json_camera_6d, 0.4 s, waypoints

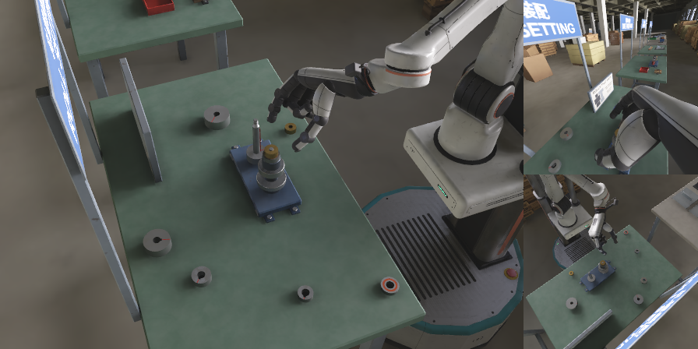R 53 -99 1163, -53 76 38, -52 -65 56, 51, tips 21 16 177, 22 116 178, 9 62 105, -14 57 94, -30 55 85. Base. Camera 1111, -2 -66 -76
{"arm": {"position": [0.053, -0.099, 1.163], "rotation": [-0.668, -0.104, -0.737, -0.519, -0.645, 0.561], "gripper": 0.051, "thumb": [0.021, 0.016, 0.177], "index": [0.022, 0.116, 0.178], "middle": [0.009, 0.062, 0.105], "ring": [-0.014, 0.057, 0.094], "little": [-0.030, 0.055, 0.085]}, "base": [0.000, 0.000, 0.000]}

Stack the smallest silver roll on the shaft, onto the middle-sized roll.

{"arm": {"position": [0.098, 0.061, 1.153], "rotation": [-0.779, -0.345, -0.524, -0.105, -0.751, 0.652], "gripper": 0.052, "thumb": [0.021, 0.016, 0.177], "index": [0.022, 0.116, 0.178], "middle": [0.009, 0.062, 0.106], "ring": [-0.014, 0.057, 0.094], "little": [-0.030, 0.055, 0.084]}, "base": [0.000, 0.000, 0.000]}
